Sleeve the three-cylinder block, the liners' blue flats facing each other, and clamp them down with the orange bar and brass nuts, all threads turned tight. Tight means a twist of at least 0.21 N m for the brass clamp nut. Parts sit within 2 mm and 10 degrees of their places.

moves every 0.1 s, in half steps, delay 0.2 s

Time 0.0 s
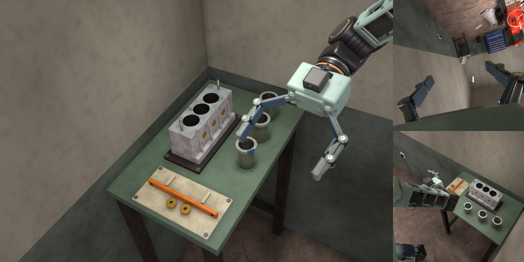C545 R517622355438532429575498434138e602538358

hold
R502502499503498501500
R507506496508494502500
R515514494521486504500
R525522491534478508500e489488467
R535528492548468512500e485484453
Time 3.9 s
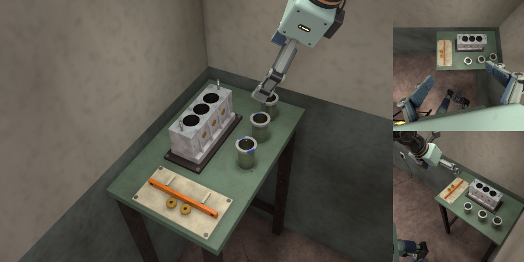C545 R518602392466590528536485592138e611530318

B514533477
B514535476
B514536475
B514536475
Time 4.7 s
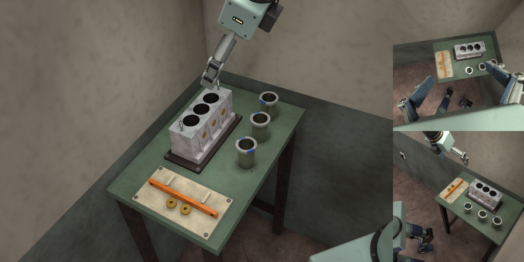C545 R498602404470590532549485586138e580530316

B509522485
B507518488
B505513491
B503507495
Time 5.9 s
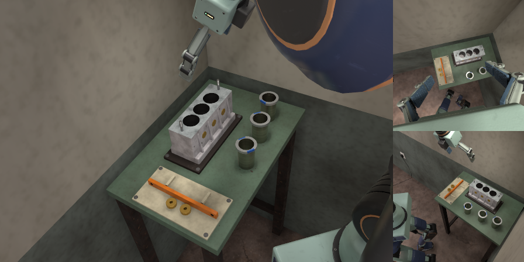C545 R491603410473590534554485583138e564530318

R530584517496488505460
R530596517496486505466
R528602517497486504500
R528602517497488504500
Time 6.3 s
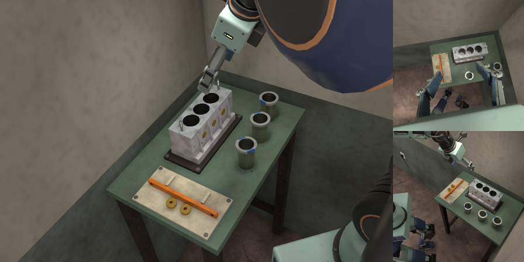C545 R496618414468590529548489587091e563530320

R527602515496488505500
R527602515496486505500
R527602515497486502500
R527602515497486502500
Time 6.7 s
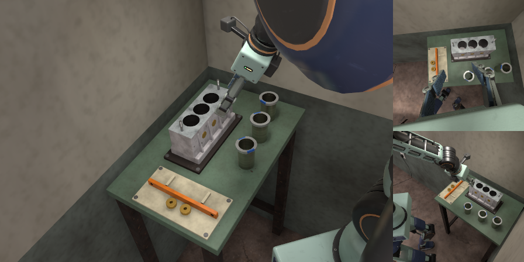C545 R502641417462590523539493592078e556530330

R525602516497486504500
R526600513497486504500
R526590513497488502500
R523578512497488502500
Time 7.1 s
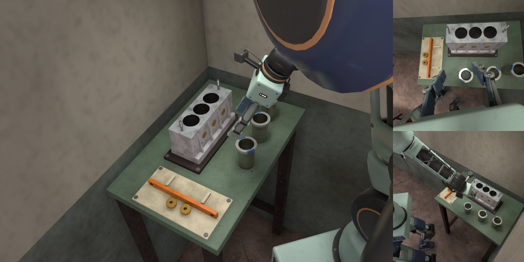C545 R508664421458589516530497595078e546534349

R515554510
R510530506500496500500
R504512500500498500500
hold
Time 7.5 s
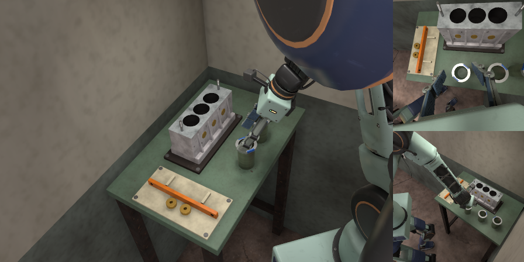C545 R512679423456589511523500597078e544542367

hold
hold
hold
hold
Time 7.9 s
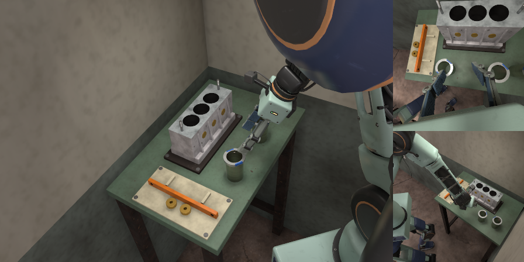C545 R513680423455589510522500597078e544543368

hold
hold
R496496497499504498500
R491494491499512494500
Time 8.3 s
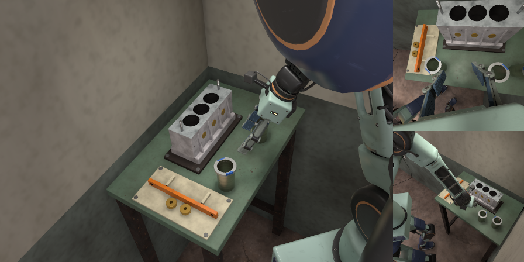C545 R512680423456589510522500597078e544543368

R478494478495524487500
R466496468491536480500
R462500464489542476500
R463506466490540478500e429500446
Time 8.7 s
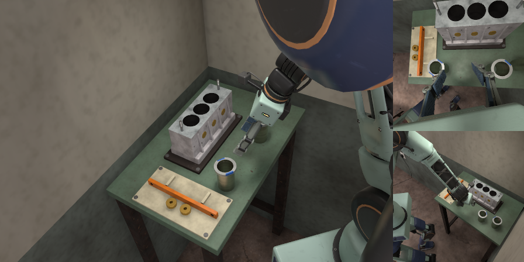C545 R509678420463592513535501594078e541541364

R475508475492530486500e440506462
R485506485495520491500e463506479
Re484502493
hold
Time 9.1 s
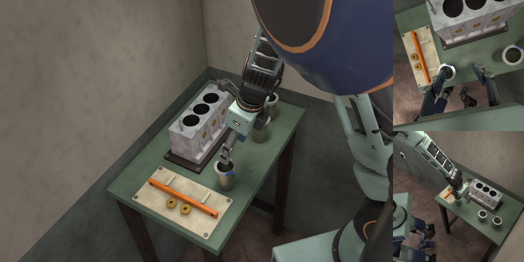C545 R503679414479597515558500582078e528541353

hold
hold
R493498492498490501500
R487496484500478500500
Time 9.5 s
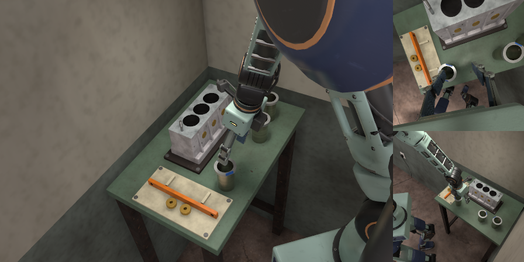C545 R502680413481597515559500580078e526541352

R477496476500462500500
R473498467500450500500
R476500472500456500500
R484502479500472500500
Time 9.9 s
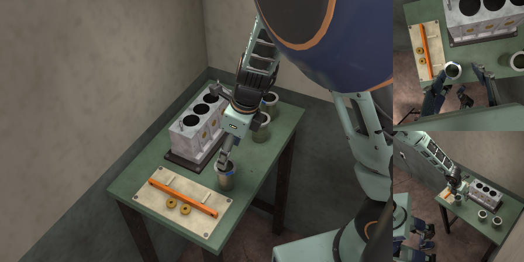C545 R499679409478597510541500591078e528540352

R492502490500486500500
hold
hold
R500512500499500498500
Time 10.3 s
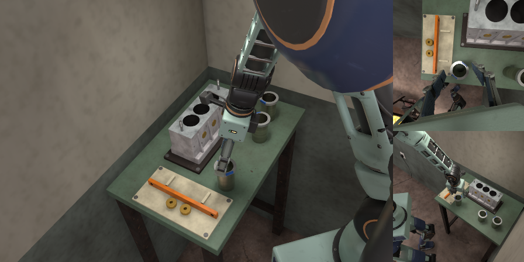C545 R496679406477597506523500597078e529540353

R502522499
R500526500
R502522499
R500512500
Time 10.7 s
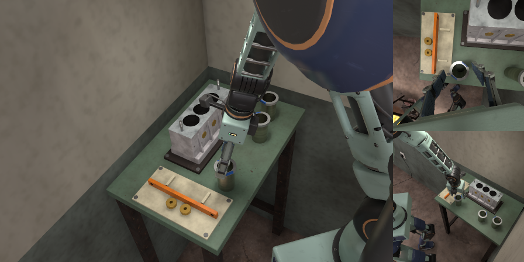C545 R496682406478597505523500597078e527541354

hold
hold
R500500500500500500467
hold
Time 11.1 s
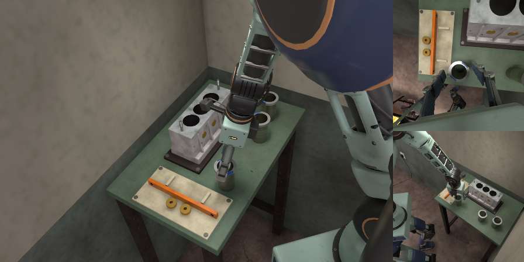C545 R496685406478597505523500597078e527542357

hold
hold
hold
hold
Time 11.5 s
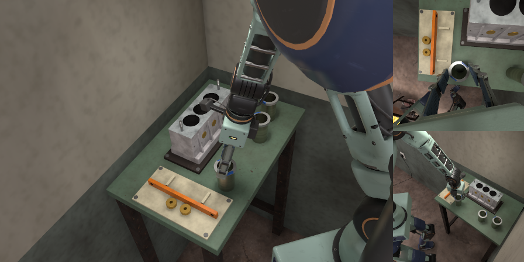C545 R496685406478597505523500597058e527542357

hold
hold
R500494500
R500484500500502500500
R499462503500510500500
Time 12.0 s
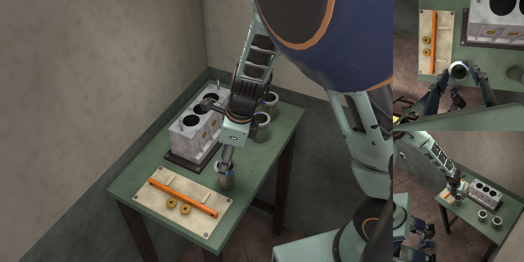C545 R496685406478597505523500597058e527542357

R498440508500520500500
R494420515500528500500
R492410523500534500500
R490410535500538500500e513484454
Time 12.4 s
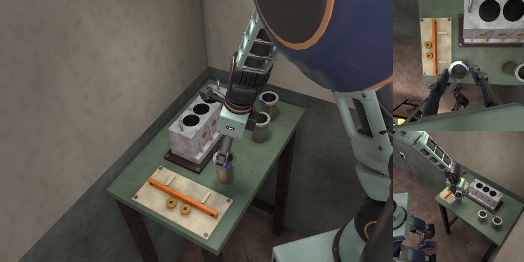C545 R496675407478597507533500594058e528539351

R484418550500540500500
R479426564501540502500
R477438574501540502500
R475452583500540500500
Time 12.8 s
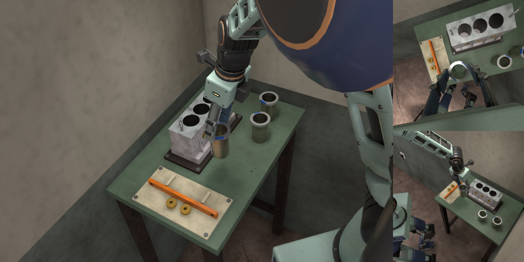C545 R493656415482597513558500581058e531536341

R472466589500540500500
R472480593503540501500
R474492592503540501500e434548541
R474504585503536501500
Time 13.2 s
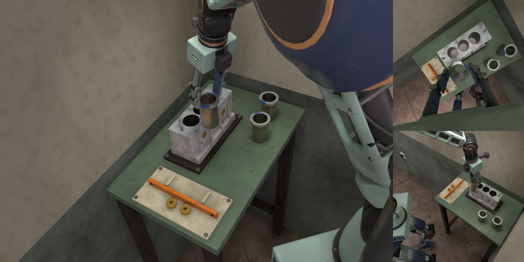C545 R487647434486598517580501560058e523540345

R476512573503530501500
R486512549503522501500
R492508527503512501500
R497502511
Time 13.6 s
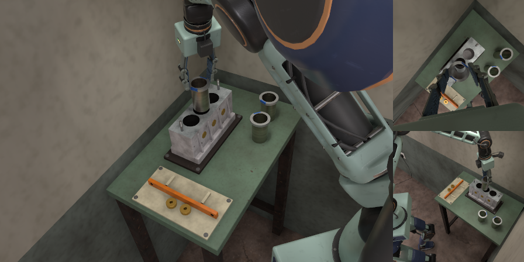C545 R482648451492597521593500538058e510551355

hold
hold
hold
hold
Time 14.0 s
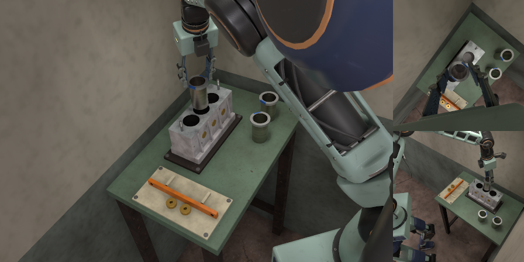C545 R481649454492597522594500535058e508554357

R502500499
R502504499
R502508499
R502510499
R502508499
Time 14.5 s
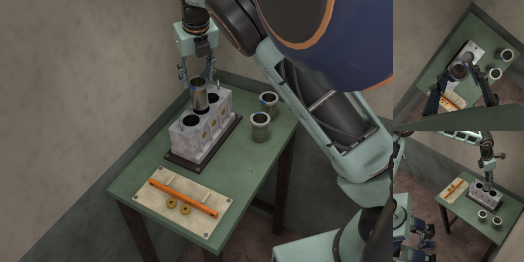C545 R482650453492597522594500535058e508554357

R501508497498500501500
R499508498
R500506500
R500504500
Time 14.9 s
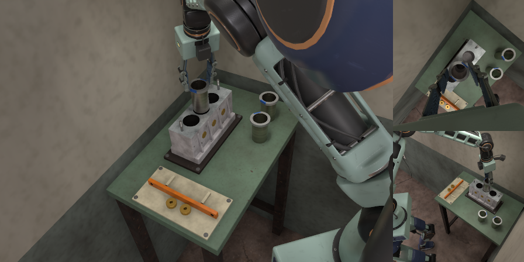C545 R482652453492597521594500535058e507554358

R502504499
R500504500
R500504500
R499504498
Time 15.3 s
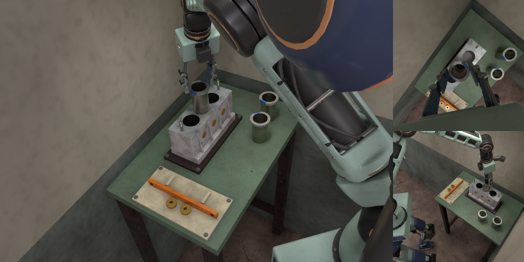C545 R482654453492597521594500535058e507555358

hold
hold
hold
R500506500
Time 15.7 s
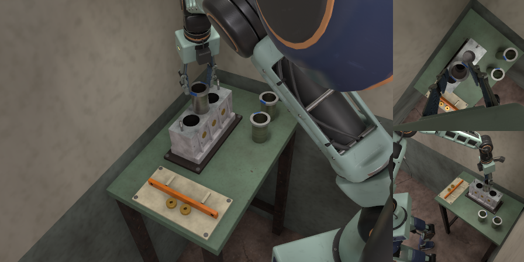C545 R482655453492597522594500535058e507555358

R500518500
R500534500
R502544499
R500550500e484518509
R500548500
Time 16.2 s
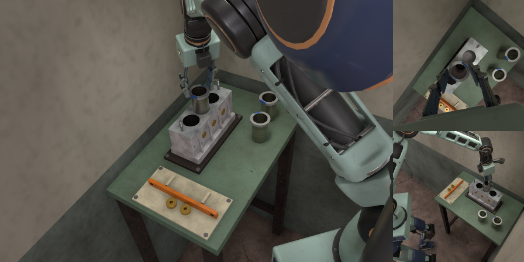C545 R482659453492597521594500535058e506556360

R499542498
R502534499
R502522499
R500512500500500500511
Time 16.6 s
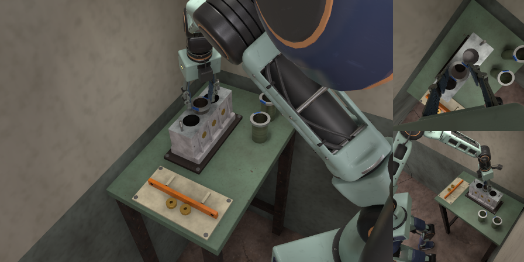C545 R482670453492597521594500535058e503560362

hold
hold
hold
hold
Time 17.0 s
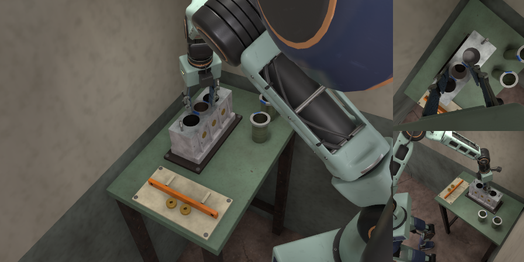C545 R482673453492597521594500535064e503561363

hold
R500496500
R503490501500502500500
R515478506503506501500
R528468510505512502508
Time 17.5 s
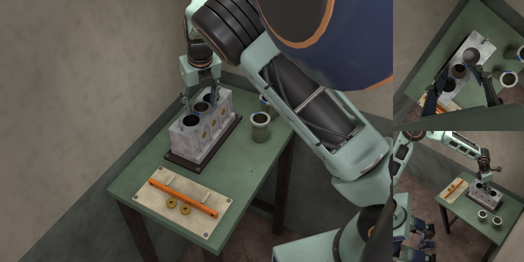C545 R482672453492597521594500535070e503561363

R554464518508520502500
R575472524511526503500
R591482532513532502500
R598494532513534502500e509494500
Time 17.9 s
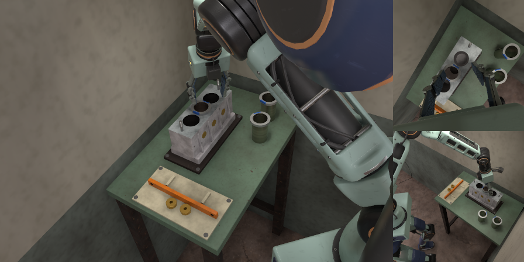C545 R491666456493596527597500524078e505558361

R598506532514536501500e503502505
R598516532515536498500
R595528532514536497500
R589538528514534497500
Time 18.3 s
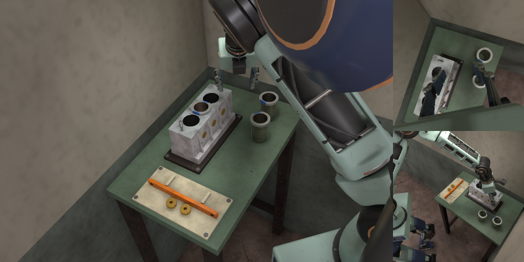C545 R512665463500593537600501498078e509555361

R578546525514532497500
R562548521511528496500
R540538514507520496500
R520524507503510498500
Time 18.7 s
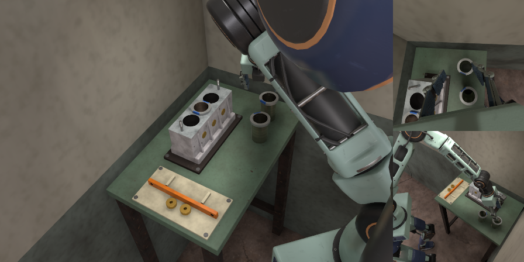C545 R530674469512589545596501473078e508559367

R508508502502504499500
hold
hold
R497512499
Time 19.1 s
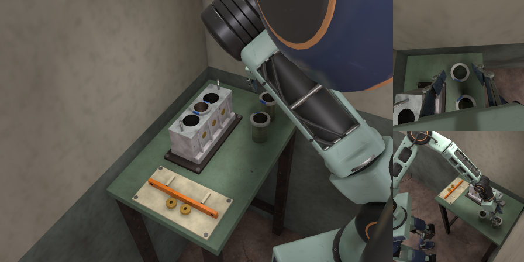C545 R534678470516587546594500466078e505564370

R498524501502498499500
R498526501
R500522500501498502500
hold
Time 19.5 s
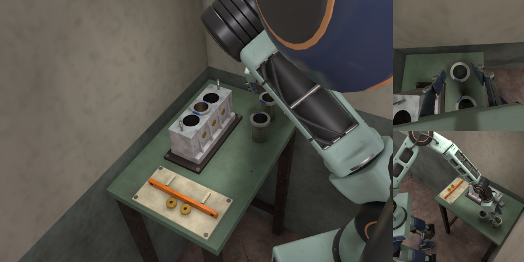C545 R534682471517587547594500467078e505565371

R502504499
hold
R500500500500500500467
hold
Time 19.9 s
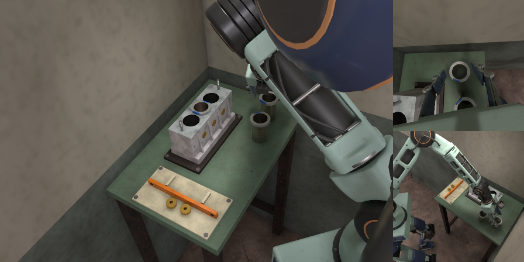C545 R534684470515587547595501468078e507565373

hold
hold
hold
hold
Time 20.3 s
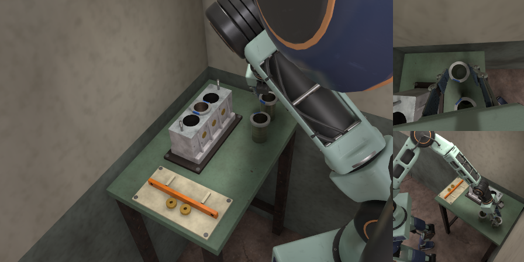C545 R534684470516587547595501468058e507565373

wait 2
R500494500
R499484498
R501462493500496500500
R500442484500494500500e505466463
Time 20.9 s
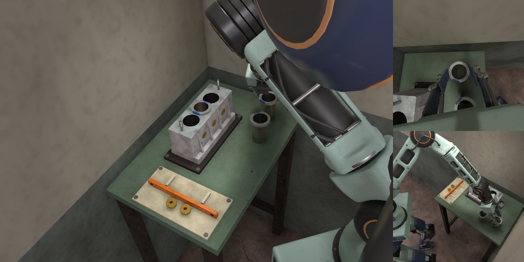C545 R534683470516587547595501468058e507565373

R495420478500492500500
R485410474500490500500
R474410473500488500500
R459414475500488500500
